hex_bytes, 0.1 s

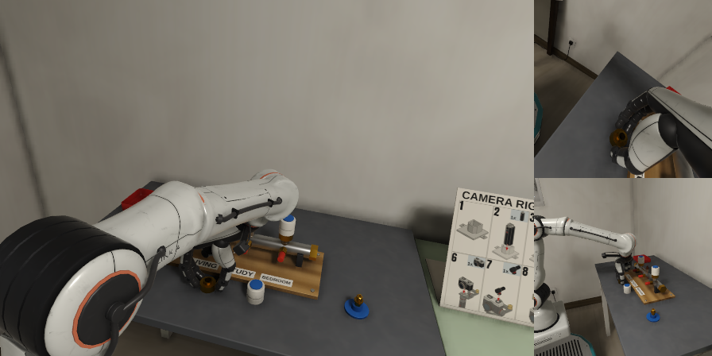R -96 575 600, 1 100 1, -94 1 34, 34, tips 21 38 176, 34 93 177, 9 93 178, -14 61 79, -31 59 72. Base. Camera 595, 3 44 90, 100 -8 0

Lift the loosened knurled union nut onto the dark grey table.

7F17FB77E8067EC81DB7B80C82E7FF7F37D380080D7B68007F480A8847FE7FE86A800800800
